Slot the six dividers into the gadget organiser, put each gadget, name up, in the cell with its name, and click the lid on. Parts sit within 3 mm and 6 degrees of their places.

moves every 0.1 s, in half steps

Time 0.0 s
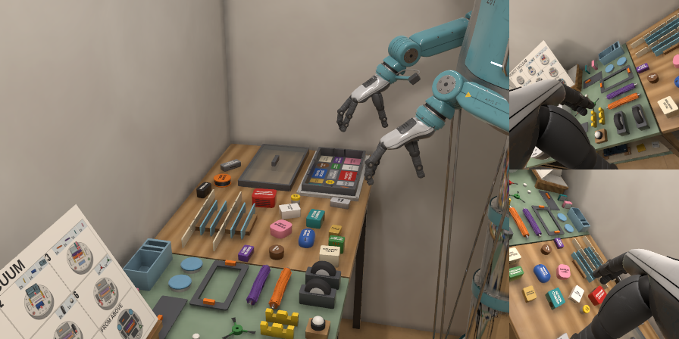C526 R571646627500600500401500489096t515488623i523605624m506606625e662576647 L574644544500600500599500511096t515512623i521394624m504394625e640599486

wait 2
Ri501500500
Ri502500500m501500500
Rm502500500
Rm502500500
hold
Ri501500500
hold
Ri500498501
R488490497500502500500t500505501i500491501m500494500 L492494486
R465476492500504500500t500511501i500486501m500488500 L479484468
R446462487500508500500t500512501i500488500m500488500 L464476450
R437456482500510500500t500513500i500490500m500488500 L458472442
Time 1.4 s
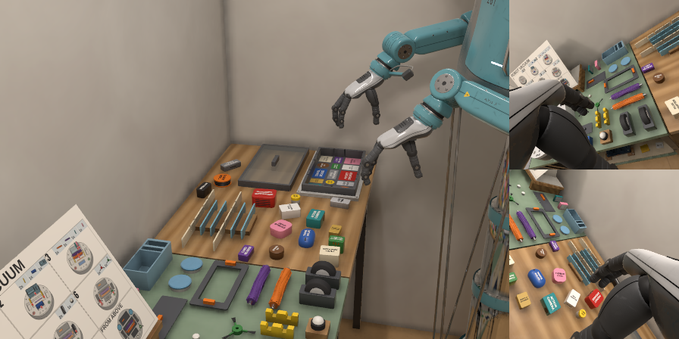C526 R565642625500600500400500492081t515498624i524592626m506596625e657579646 L570641538500600500599500511096t515512623i521394624m504394625e638599482

R430450481500510500500t500512500i500489500m500488500 L452468434
R421444481500510500500t500512500i500489500m500488500 L449466426
R416440479500512500500t500512500i500489500m500488500 L445462422e467490447
R413440478500512500500t500511500i500488500m500488500 L444462420e466486445
R416440479500512500500t500510500i500489500m500488500 L443462418
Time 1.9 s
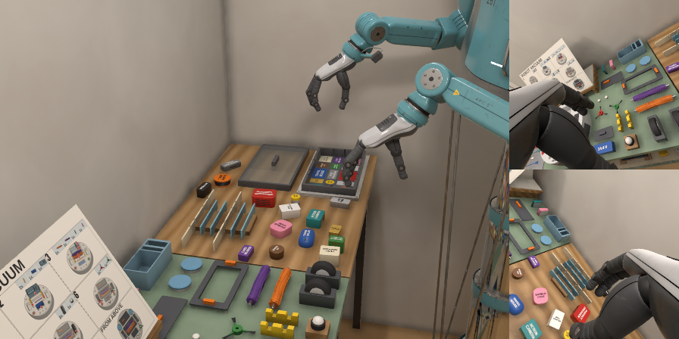C526 R544627620500600500400500502045t515516624i524575626m506577625e637587642 L557632519500600500599500511096t515512623i521394624m504394625e631596469

R416438479500512500500t500509500i500494500m500495500 L444462420
R418440480500512500500t500503500i500497500m500495500 L445462422
R422444483501510502500t500503500 L446462419
R428450482501510502500t500502499i500498499m500498499 L446462419
R435454483500510500500t501509498i500495498m500495498 L444462420
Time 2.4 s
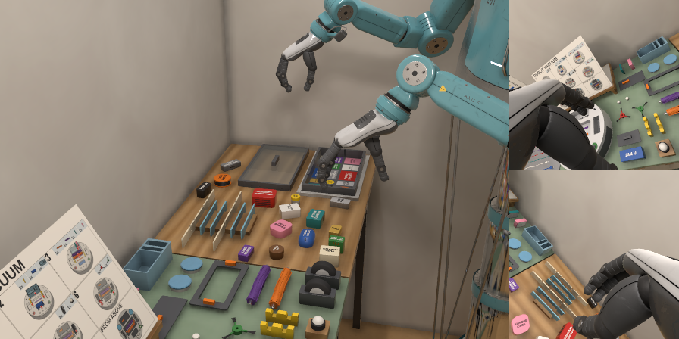C526 R523612615500600500401500513029t515524624i524568625m506569625e612587635 L542622498500600500599500511096t515512623i521394624m504394625e623591457

R455466488t500502500i500499500m500499500 L444462420
Rt500505499i500498500m500497500 L446462419
R497498499t499497501i500503501m500502501 L447462423
L450464428
R500500500 L454466433
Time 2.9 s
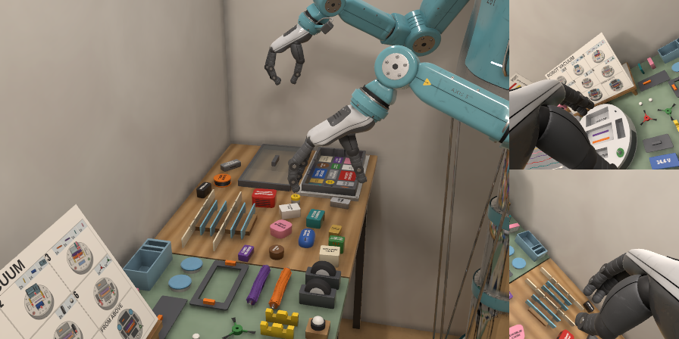C526 R517608613500600500401500515025t515527624i524567625m506567625e605586633 L528612477500600500599500511096t515512623i521394624m504394625e615583448

L459470438
L471480456
L487490482
L498498496
hold
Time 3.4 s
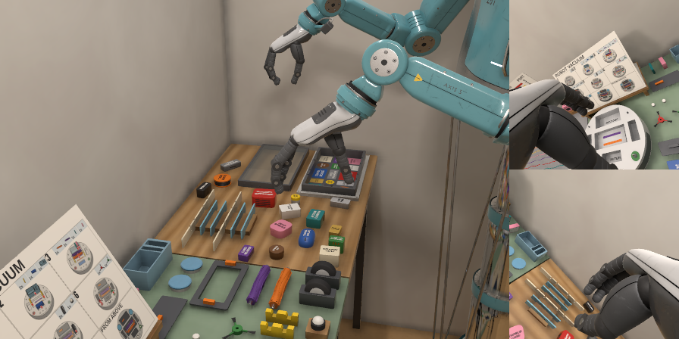C526 R517608613500600500401500515027t515526624i524568625m506568625e605586633 L521608468500600500599500511096t515512623i521394624m504394625e611579445

hold
B501496501
B505486504
B510472509
B514460512
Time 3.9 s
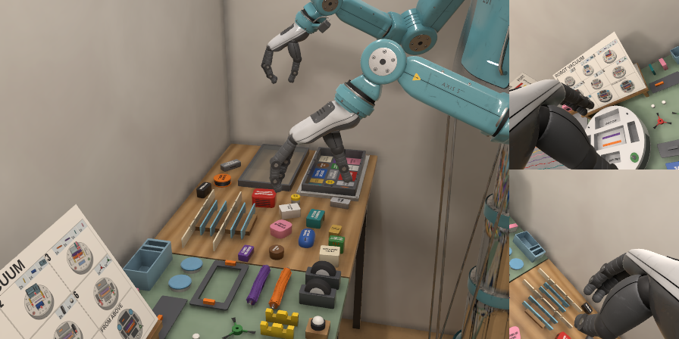C526 R514607616500600501401500514027t515526624i524568625m506568625e601586638 L520608471500600500599500512096t515512623i521394624m504394625e610579450

B517451515
B519446517
B519444517
B518447516
B516454514
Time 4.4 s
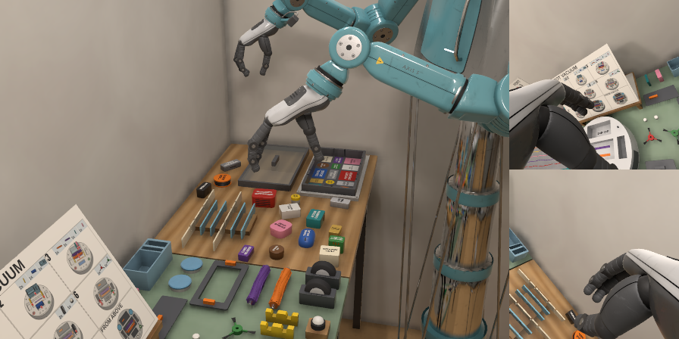C526 R498608635500600500400500508027t515526624i524568625m506568625e582586662 L512608490500600500598500518096t515512623i521394624m504394625e602579476

B513464511
B508475508
B503489504
hold
hold
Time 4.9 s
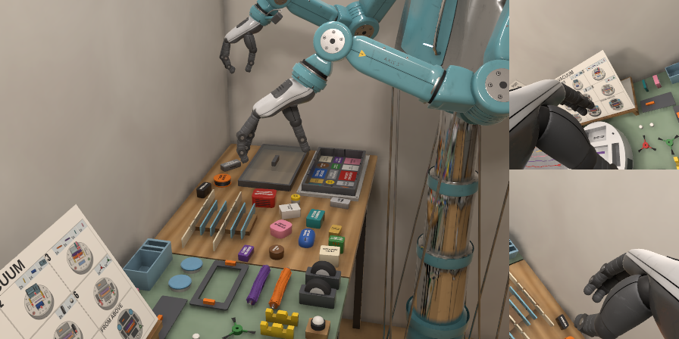C526 R488608644500600500400500505027t515526624i524568625m506568625e574586672 L507608500500600500598500521096t515512623i521394624m504394625e598579486

hold
hold
hold
hold
hold
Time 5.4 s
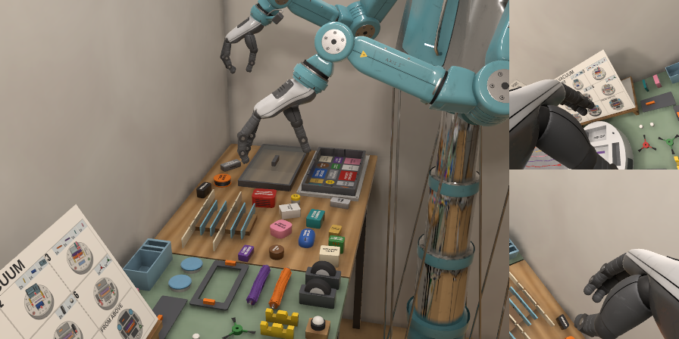C526 R488608644500600500400500505027t515526624i524568625m506568625e574586672 L507608500500600500598500521096t515512623i521394624m504394625e598579485

hold
hold
hold
hold
R500506500 L500506500
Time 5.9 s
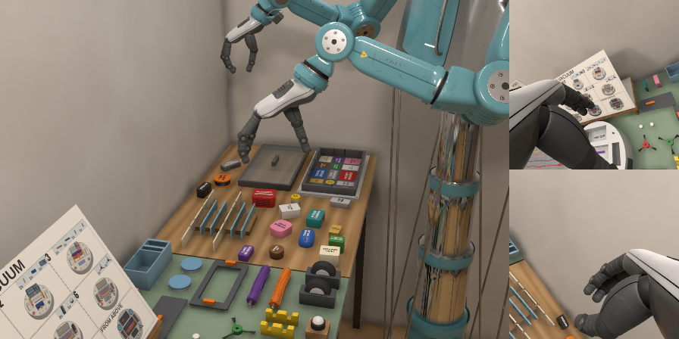C526 R488608644500600500400500505027t515526624i524568625m506568625e574586672 L507608500500600500598500521096t515512623i521394624m504394625e598579486

R500514500e501514497 L500514500e500516504
R500522500e499526498 L500522500e500528504
R500528500e499534498 L500530500e499536503
R500534500e499538498 L500534500e499540503
R500542500e501544497 L500542500e500544504
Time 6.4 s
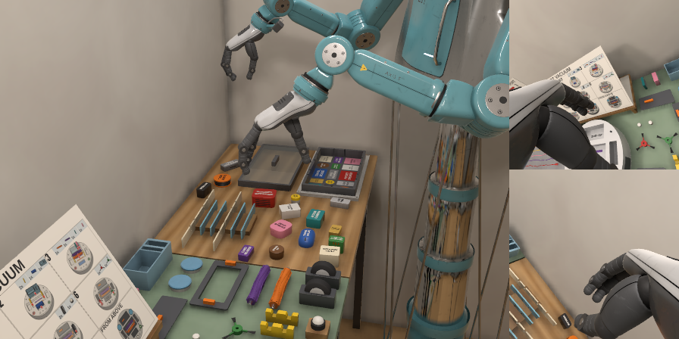C526 R488613644500600500400500505027t515526624i524568625m506568625e574593671 L507613500500600500598500521096t515512623i521394624m504394625e598586486

R502550499e503546497 L500550500e502548504
R500556500e505546498 L500556500e502548505
R500550500e504544498 L500550500e502546504
R500542500e499542498 L500542500e501544502
R500540500e499542498 L500540500e498544501
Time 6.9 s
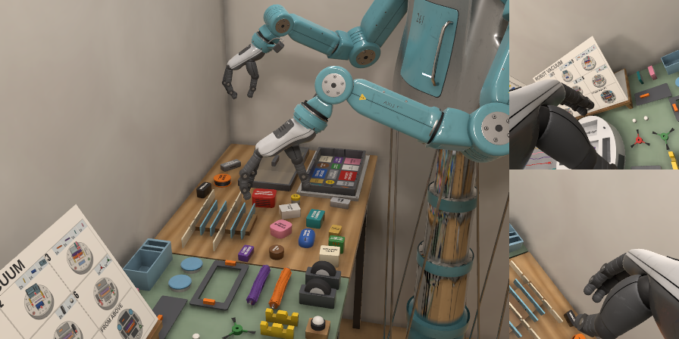C526 R488627644500600500400500505027t515526624i524568625m506568625e575605671 L507627500500600500598500521096t515512623i521394624m504394625e599599487

R500542500e499544498 L500542500e498544501
R500544500e500544500 L500542500e498544501
R500542500e498542501 L500540500e498544501
R500542500e500542500 L500542500e499544503
R500540500e499542498 L500542500e499544503
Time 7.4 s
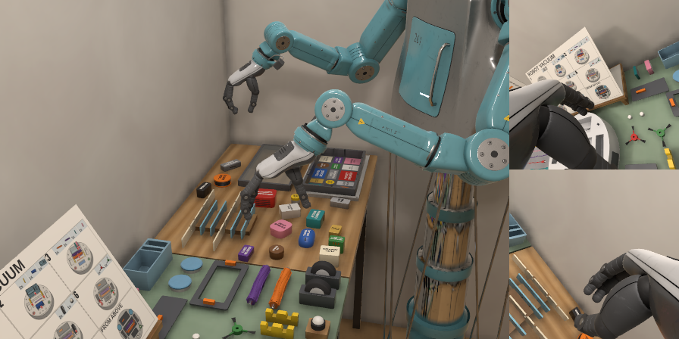C526 R488639644500600500400500505027t515526624i524568625m506568625e575616670 L507639500500600500598500521096t515512623i521394624m504394625e599611488

R500540500e499542498 L500540500e498544501
R500544500e500544500 L500544500e500544500
R500544500e500544500 L500544500e500544500
R500542500e497544499 L500542500e498544501
R500542500e497544499 L500542500e498544501
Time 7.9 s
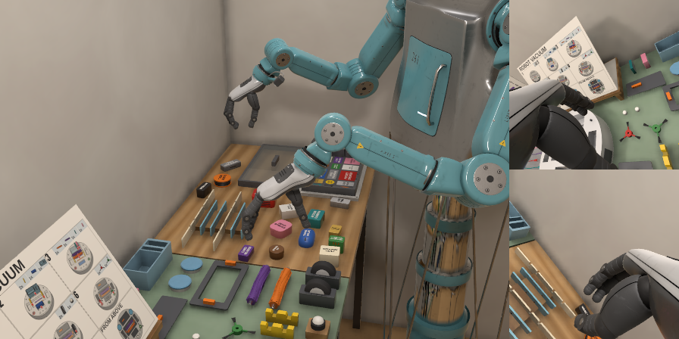C526 R488649644500600500400500505027t515526624i524568625m506568625e575628670 L507649500500600500598500521096t515512623i521394624m504394625e599622488

R500542500e497544499 L500542500e498544501
R500542500e498544501 L500542500e498544501
R500542500e498544501 L500544500e498546501
R500546500e500544500 L500546500e498546501
R500544500e497544499 L500542500e498544501
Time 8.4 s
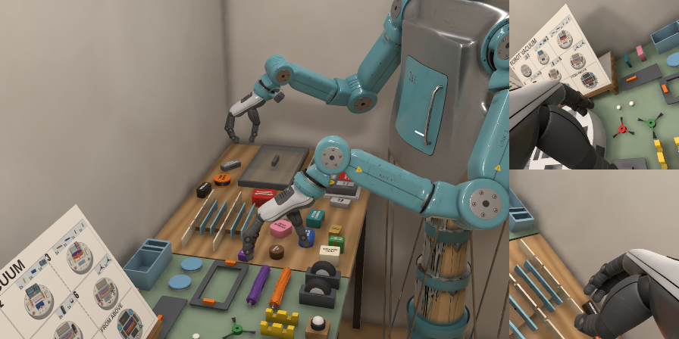C526 R488660644500600500400500505027t515526624i524568625m506568625e575639670 L507660500500600500598500521096t515512623i521394624m504394625e599634488

R500542500e497544499 L500542500e497544499
R500542500e497544499 L500542500e497546499
R500542500e497544499 L500542500e497546499
R500540500e497544499 L500540500e497546499
R500542500e497544499 L500542500e498546501
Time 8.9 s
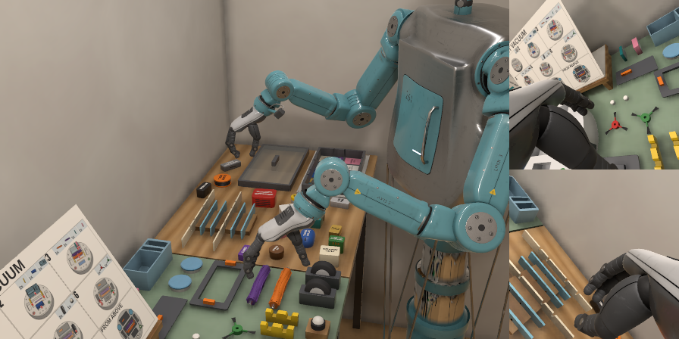C526 R488673644500600500400500505027t515526624i524568625m506568625e574651670 L507672500500600500598500521096t515512623i521394624m504394625e598646488

R500542500e498544501 L500544500e498546501
R500542500e498544501 L501544502e498546501
R500542500e497544499 L500542500e497546499
R500542500e497544499 L500542500e497546499
R500540500e497544499 L500540500e496546500
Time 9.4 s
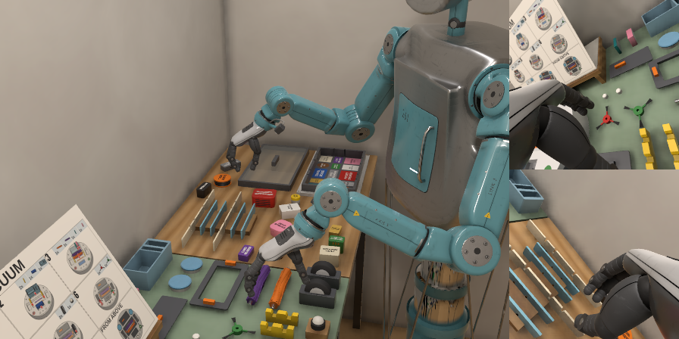C526 R488684644500600500400500505027t515526624i524568625m506568625e574663670 L507684500500600500598500521096t515512623i521394624m504394625e598659488

R500534500e494542501 L500534500e495544498
R500526500e492540501 L500526500e493542499
R500518500e494528501 L499518498e496530500
R500510500e497514499 L500510500e496516502
hold
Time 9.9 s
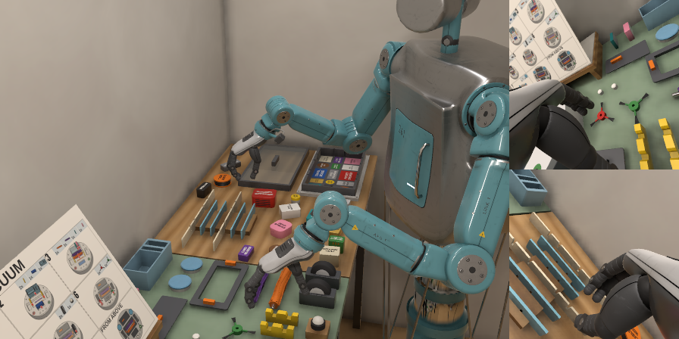C526 R488690644500600500400500505027t515526624i524568625m506568625e573672670 L507690500500600500598500521096t515512623i521394624m504394625e597668488

hold
L500502500
hold
hold
R474510492500502500500
R448518482501504502500
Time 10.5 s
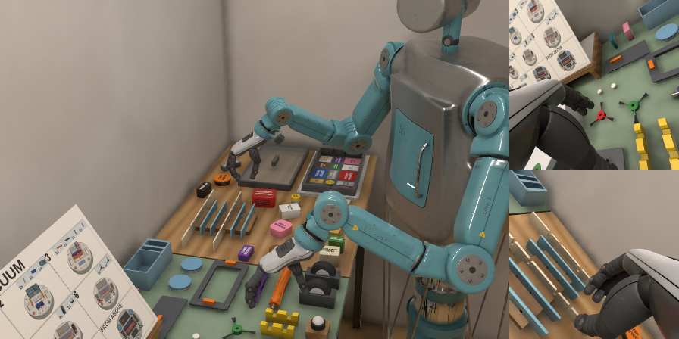C526 R487691643500600500400500506027t515526624i524568625m506568625e571671669 L507690500500600500598500521096t515512623i521394624m504394625e597668488

R429524473502508504500
R421526470500512504500
R411528468501516506500
R406530466501518506500
R415530468501516506500
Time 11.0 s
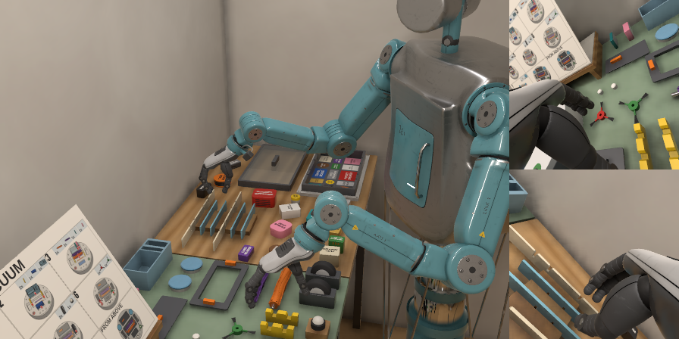C526 R465698636497600501402497517027t515526624i524568625m506568625e556668656 L507690500500600500598500521096t515512623i521394624m504394625e597668488

R431530474501512506500
R455534483501508506500
R472536491
R487524495
hold
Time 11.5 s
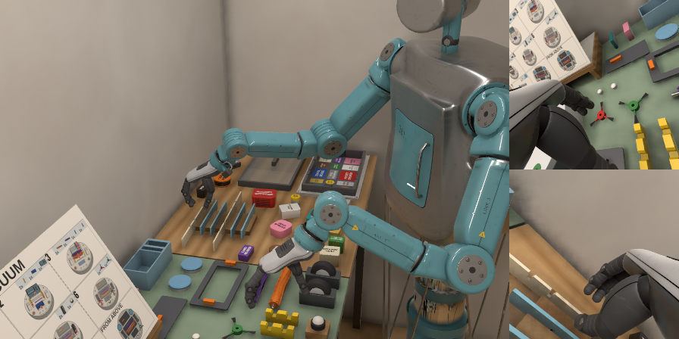C526 R453706631495600501403494523027t515526624i524568625m506568625e549665648 L507690500500600500598500521096t515512623i521394624m504394625e597668488

hold
hold
R500514500t500505500i500495500m500495500
R500524500
R500530500t500505500i500495500m500495500
